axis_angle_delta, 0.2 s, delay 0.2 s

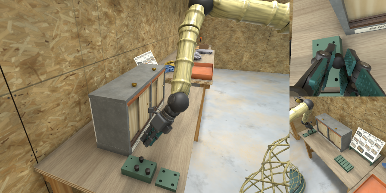R 792 64 140, 54 7 -84, -50 -77 -39, 18. Base. Camera 703 652 632, 15 -90 -42, -99 -16 -1

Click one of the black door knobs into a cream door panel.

position: 0.9 -1.5 0.5; rotation: 0.46 -0.72 -0.52 18.2; gripper: 0.0
base: 0.0 0.0 0.0
